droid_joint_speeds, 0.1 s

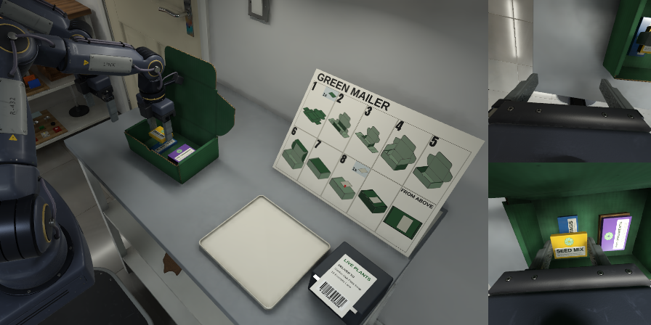R joints -62 74 -64 80 46 66 -6, 502 28 62, 0 0 -100, 9 -100 0, 59. L joints -5 22 5 112 -28 54 34, 407 182 112, 0 0 -100, 10 -99 0, 110. Torso joints 471. Base. Camera 89 -736 711, 52 52 -68, 71 -70 1

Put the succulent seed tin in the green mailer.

[0.07, 0.14, 0.09, -0.01, 0.08, -0.12, -0.07, 0.55, 0.00, 0.00, 0.00, 0.01, 0.00, -0.01, 0.00, 0.00, 0.003, 0.000, 0.000, 0.00]
